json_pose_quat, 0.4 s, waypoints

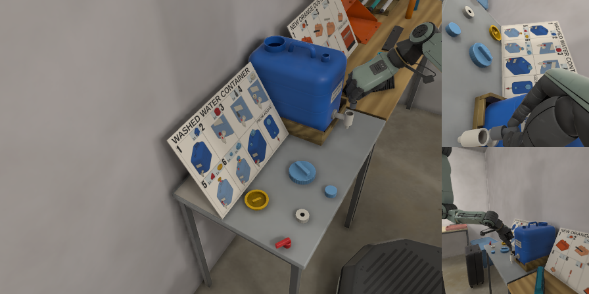R 480 -82 165, 41 -7 -91, 30 95 6, 0, tips 19 42 148, 22 67 150, 8 54 76, -13 51 67. Camera -21 787 935, 59 -38 -71, -62 -77 -10
{"arm": {"position": [0.480, -0.082, 0.165], "rotation": [0.216, 0.153, 0.964, -0.003], "gripper": 0.000, "thumb": [0.019, 0.042, 0.148], "index": [0.022, 0.067, 0.150], "middle": [0.008, 0.054, 0.076], "ring": [-0.013, 0.051, 0.067]}}

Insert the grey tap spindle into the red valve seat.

{"arm": {"position": [0.485, -0.086, 0.146], "rotation": [0.218, 0.168, 0.961, -0.013], "thumb": [0.021, 0.057, 0.144], "index": [0.024, 0.051, 0.144], "middle": [0.008, 0.053, 0.076]}}
